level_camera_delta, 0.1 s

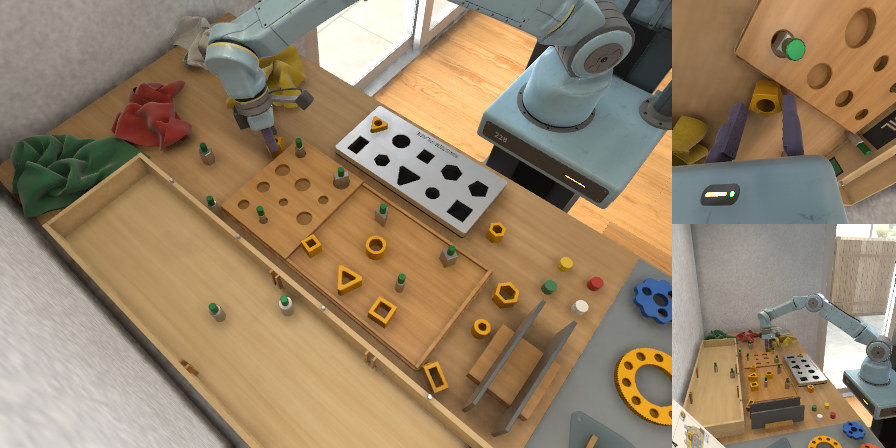R -146 694 582, 20 96 -20, 15 -23 -96, 43. Base. Camera 737, -3 87 50, 100 3 0

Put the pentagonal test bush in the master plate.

R499507501500500500460 B500500500
